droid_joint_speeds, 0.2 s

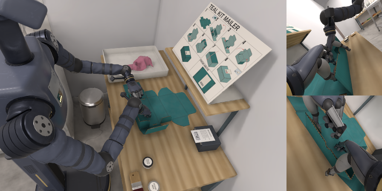R joints 30 4 -52 87 17 -75 25, 482 63 24, -16 -3 -99, 86 49 -15, 89, tips 15 -6 124, 21 100 125, 4 96 124, -12 100 122, -28 99 105. L joints 15 34 -21 83 108 -66 -86, 481 146 67, 12 -56 -82, -13 81 -57, 29, tips 15 -16 107, 16 -77 108, 6 -43 74, -10 -40 66, -21 -39 60. Torso joints 783. Base. Camera 258 -550 920, 24 64 -73, 96 -27 9

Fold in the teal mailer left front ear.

[0.00, 0.00, 0.00, 0.00, 0.00, 0.00, 0.00, 0.00, 0.000, 0.000, 0.000, 0.000, 0.000, 0.000, 0.000, 0.000, 0.000, 0.000, 0.000, 0.000, 0.000, 0.000, 0.000, -0.07, 0.01, 0.01, 0.09, -0.01, 0.04, 0.02, 0.70, 0.000, 0.000, 0.000, 0.000, 0.000, 0.000, 0.000, 0.000, 0.000, 0.000, 0.000, 0.000, 0.000, 0.000, 0.000, 0.000, 0.000, 0.000, 0.00]
